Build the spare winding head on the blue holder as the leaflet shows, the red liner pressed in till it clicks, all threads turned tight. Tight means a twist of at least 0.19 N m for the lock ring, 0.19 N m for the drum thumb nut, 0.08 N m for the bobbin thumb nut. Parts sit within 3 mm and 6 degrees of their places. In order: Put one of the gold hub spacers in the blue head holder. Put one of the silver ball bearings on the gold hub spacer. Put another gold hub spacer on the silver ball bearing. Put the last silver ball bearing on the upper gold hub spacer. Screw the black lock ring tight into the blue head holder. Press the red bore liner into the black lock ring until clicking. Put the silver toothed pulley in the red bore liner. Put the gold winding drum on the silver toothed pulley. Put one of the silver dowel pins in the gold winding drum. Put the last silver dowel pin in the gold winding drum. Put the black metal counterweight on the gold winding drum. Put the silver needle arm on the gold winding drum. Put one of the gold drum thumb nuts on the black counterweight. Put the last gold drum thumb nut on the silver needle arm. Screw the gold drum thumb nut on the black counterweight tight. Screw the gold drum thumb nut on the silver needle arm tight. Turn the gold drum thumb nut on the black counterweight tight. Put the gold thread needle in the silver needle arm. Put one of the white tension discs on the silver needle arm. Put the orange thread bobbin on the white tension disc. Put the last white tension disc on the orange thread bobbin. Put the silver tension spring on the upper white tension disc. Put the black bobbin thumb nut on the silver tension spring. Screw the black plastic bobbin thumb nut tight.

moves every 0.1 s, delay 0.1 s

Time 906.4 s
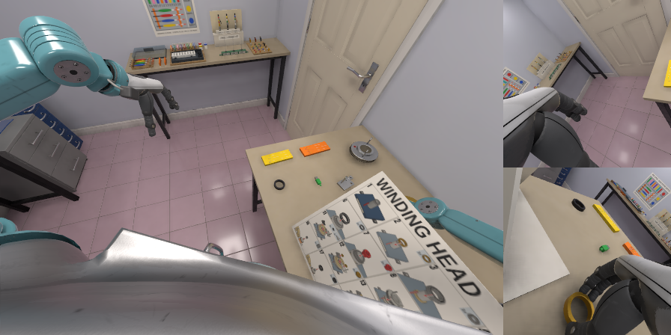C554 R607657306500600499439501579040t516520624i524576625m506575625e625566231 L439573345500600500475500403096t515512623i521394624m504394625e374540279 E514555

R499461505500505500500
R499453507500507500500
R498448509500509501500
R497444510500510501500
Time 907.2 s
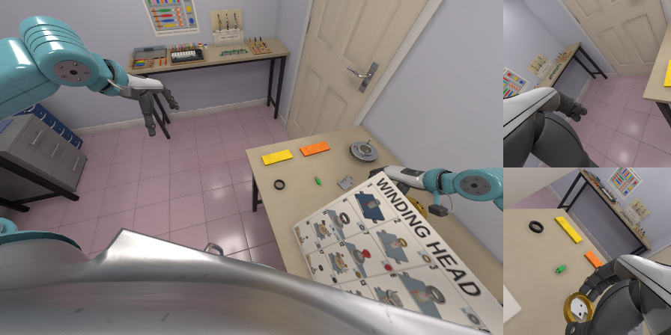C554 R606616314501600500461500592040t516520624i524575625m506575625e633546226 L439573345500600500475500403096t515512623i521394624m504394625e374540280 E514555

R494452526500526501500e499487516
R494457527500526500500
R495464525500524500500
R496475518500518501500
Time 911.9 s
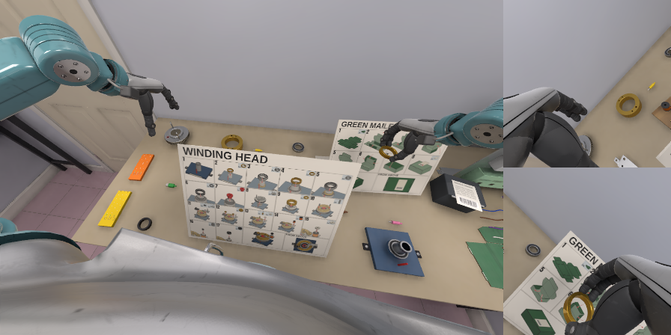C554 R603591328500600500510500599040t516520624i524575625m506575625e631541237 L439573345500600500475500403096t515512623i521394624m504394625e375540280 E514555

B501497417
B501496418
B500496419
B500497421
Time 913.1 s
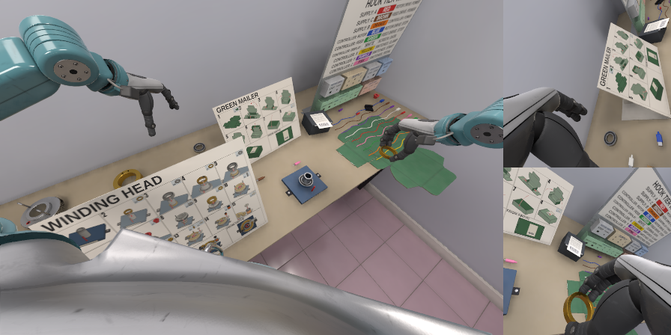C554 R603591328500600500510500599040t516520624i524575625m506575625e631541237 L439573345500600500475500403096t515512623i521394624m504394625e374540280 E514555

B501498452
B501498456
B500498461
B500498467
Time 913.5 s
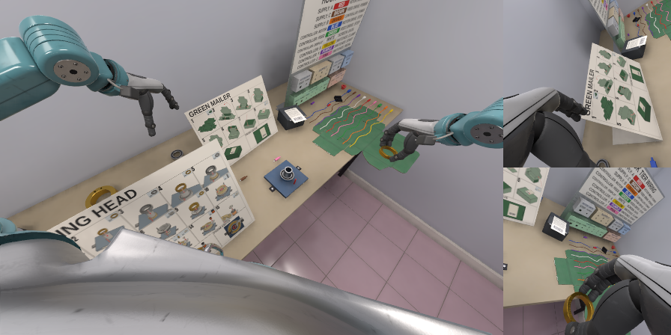C554 R603591328500600500510500599040t516520624i524575625m506575625e631541237 L439573345500600500475500403096t515512623i521394624m504394625e374540279 E514555

B500499472
B500499476
B500499481
B500500487
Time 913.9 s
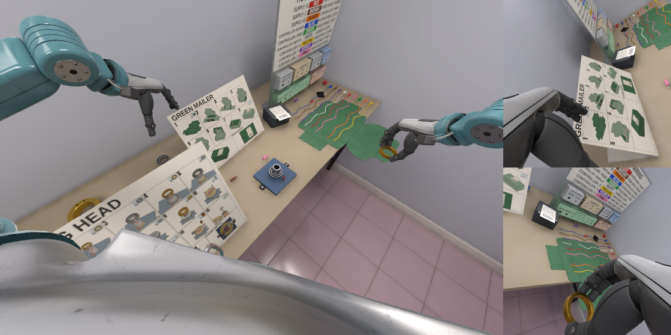C554 R603591328500600500510500599040t516520624i524575625m506575625e631541237 L439573345500600500475500403096t515512623i521394624m504394625e374540280 E514555

B500500492
hold
hold
R499500500
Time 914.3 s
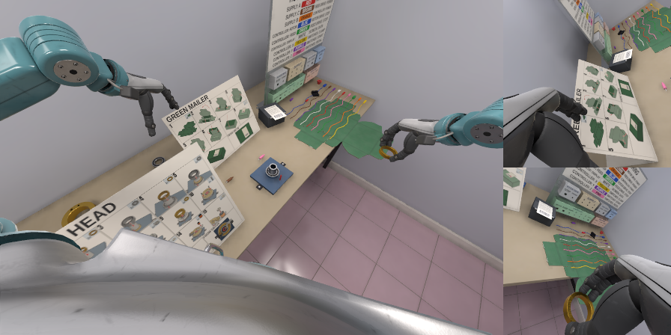C554 R603591328500600500510500599040t516520624i524575625m506575625e631541237 L439573345500600500475500403096t515512623i521394624m504394625e374540280 E514555

R495501502
R489503504
R479507506
R470511509
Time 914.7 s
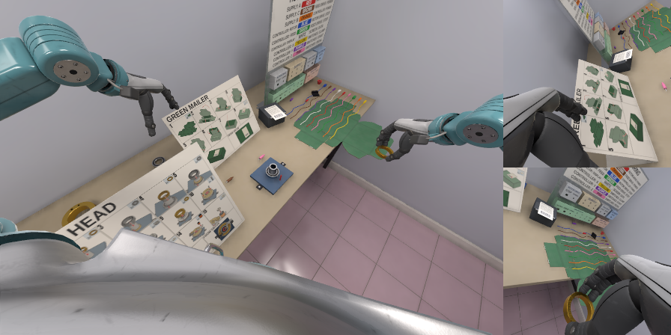C554 R598593330500600500510500599040t516520624i524575625m506575625e630542240 L439573345500600500475500403096t515512623i521394624m504394625e374540280 E514555

R462514512
R457516513
R455517514500501500500t499512498
R456519514e479511532
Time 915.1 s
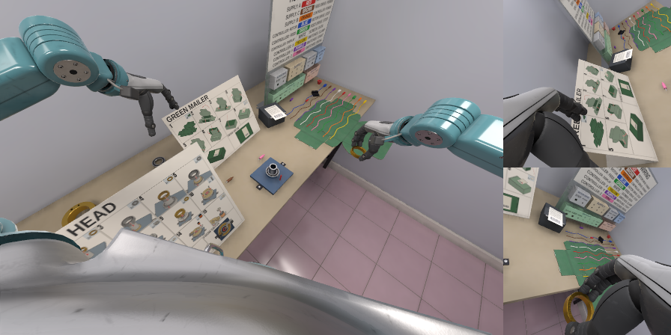C554 R581599335500600500511500599040t516520624i524575625m506575625e623547252 L439573345500600500475500403096t515512623i521394624m504394625e374540280 E514555

R457520514e477511531
R457521513e475513529
R458523513
R458524513
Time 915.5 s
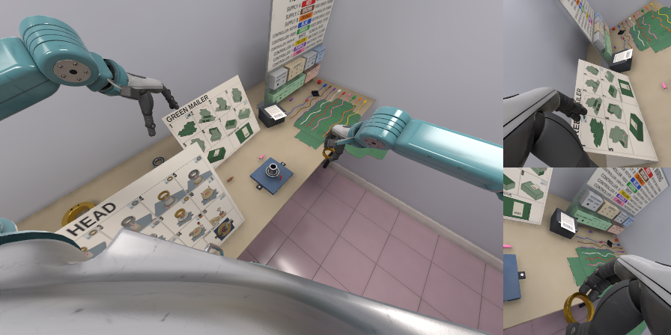C554 R563608341500600499511501599040t515520624i524575625m506575625e613552265 L439573345500600500475500403096t515512623i521394624m504394625e374540280 E514555

R459525512
R460527512
R461528512501501500500
R461528512e463515518
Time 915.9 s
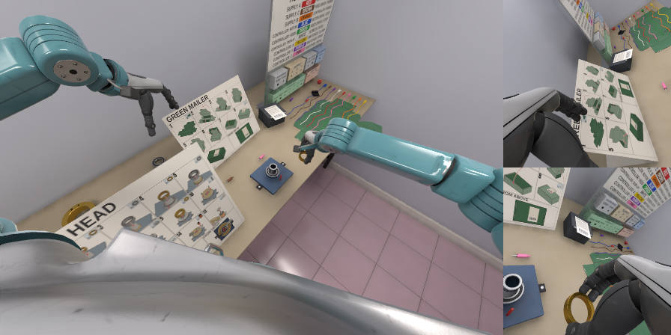C554 R546619347500600500512500599040t515520624i524575625m506575625e599560274 L439573345500600500475500403096t515512623i521394624m504394625e374540280 E514555

R461529512
R462528512
R466527510
R472523508
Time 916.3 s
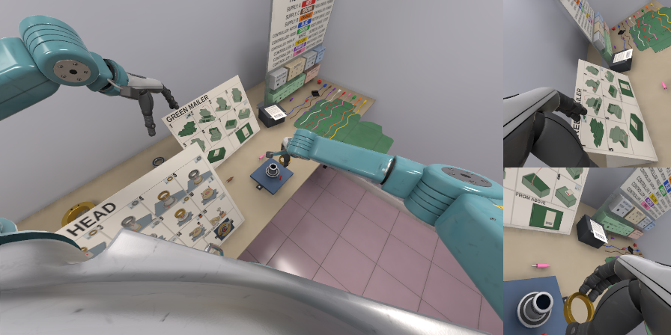C554 R531631352500600500512500599040t515520624i524575625m506575625e582567280 L439573345500600500475500403096t515512623i521394624m504394625e374540280 E514555

R480516506t501512498i499495500m500493498
R487510504
R494505502
hold
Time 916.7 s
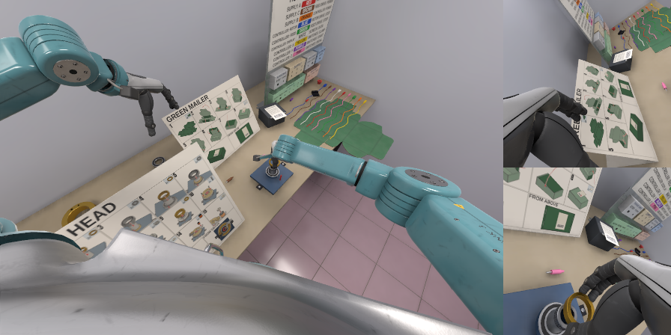C554 R525636354500600500512500599040t515520624i524575626m506575625e574569281 L439573345500600500475500403096t515512623i521394624m504394625e374540280 E514555

hold
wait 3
R501499501
hold
hold
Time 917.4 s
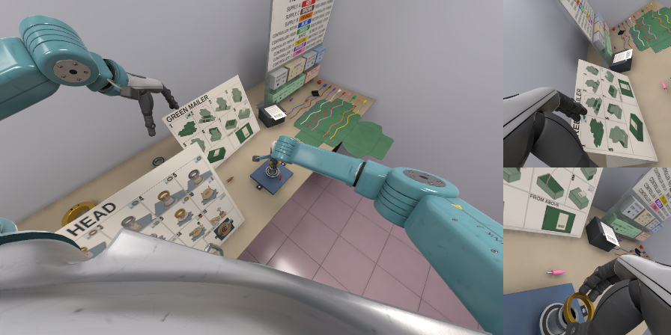C554 R525636354500600500512500599040t515520624i524575626m506575625e574569281 L439573345500600500475500403096t515512623i521394624m504394625e374540279 E514555

hold
R499502499
R499504499
R499507498
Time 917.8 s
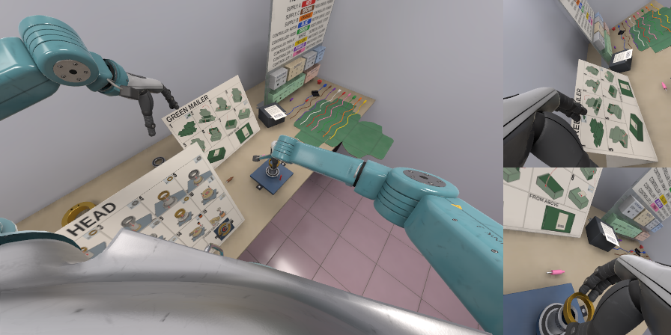C554 R525637354500600500512500599040t515520624i524575626m506575625e574570281 L439573345500600500475500403096t515512623i521394624m504394625e374540279 E514555

R500509498
R500510499
R500510500t502512498
R499510500e495501500
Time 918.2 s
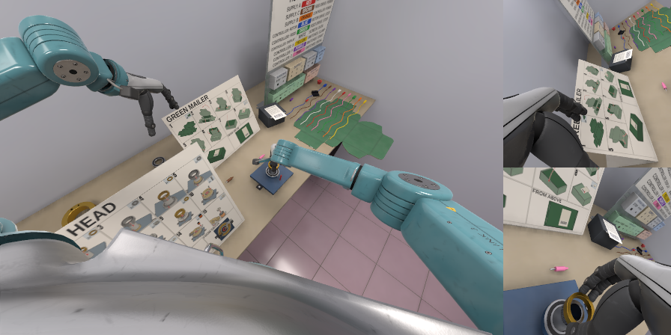C554 R525641353500600500512500599040t515520624i524575626m506575625e573572280 L439573345500600500475500403096t515512623i521394624m504394625e374540280 E514555

R500512500
R499513500
R500515499
R500514500
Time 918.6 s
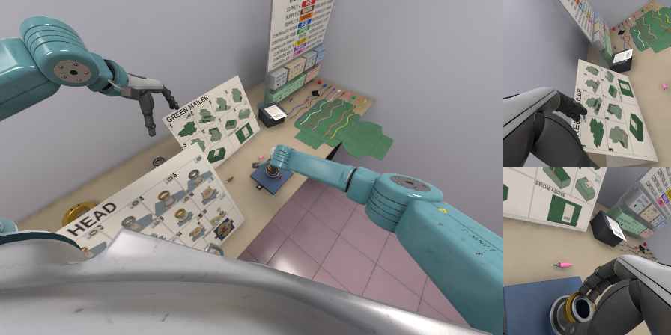C554 R525647353500600500512500599040t516520624i524575626m506575625e570574279 L439574345500600500475500403096t515512623i521394624m504394625e374540280 E514555

R499512500
R499508500
R500504499
hold
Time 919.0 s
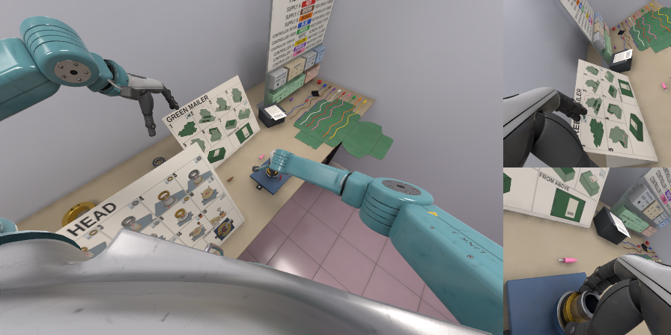C554 R524651353500600500512500599040t516520624i524575626m506575625e568575279 L439573345500600500475500403096t515512623i521394624m504394625e374540279 E514555

R500501500
hold
R499500500
hold
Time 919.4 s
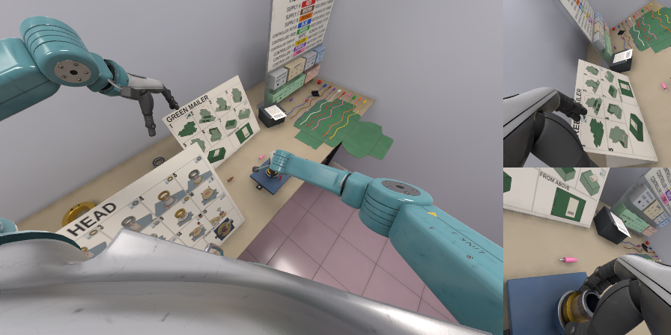C554 R524651353500600500512500599040t516520624i524575626m506575625e568575279 L439573345500600500475500403096t515512623i521394624m504394625e374540279 E514555

Rt499512498
Li501500500
Li502500500m501500500
Lm502500500
Li502500500
hold
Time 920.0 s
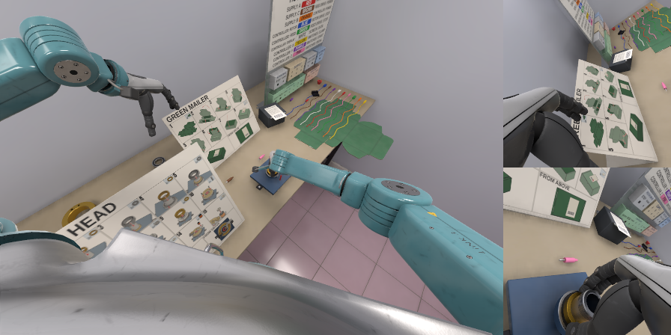C554 R524651353500600500512500599040t515520624i524575626m506575625e568575279 L439573345500600500475500403096t515512623i524395624m506394625e374540279 E514555

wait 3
Rt501506499i499497499m500496499 L495502502500499500500t500495501i500508501m500506500
Rt500501500i500500501m500499500 L489505506500497500500t500490501m500511500
Rt500499500i500501500m500501500 L480511511500495500500t500492501i500507501m500512500
Rt500498500i500502500m500502500 L472515515500494500500t500494500i500505500m500505500
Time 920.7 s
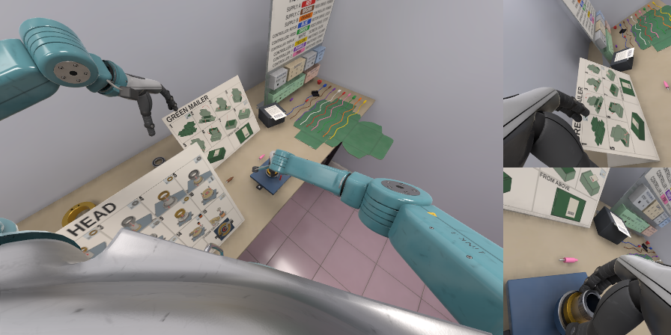C554 R524651353500600500512500599042t515519624i524576626m506576625e568575279 L436575347500600500477500403089t515505624i524402625m506401625e373539278 E514555

R500498500t500498500i500502500m500502500 L464518519500492500500t500499500i500501500
R501496500t500497500i500503500m500503500 L459521522500490500500t500491501i500504500m500503500
R503490499t500493500i500507500m500507500 L458523523500490500500t500497500i500501500m500502500
R505485497i500505499m500505500 L460525522501491500500t500494501i500502500m500503500
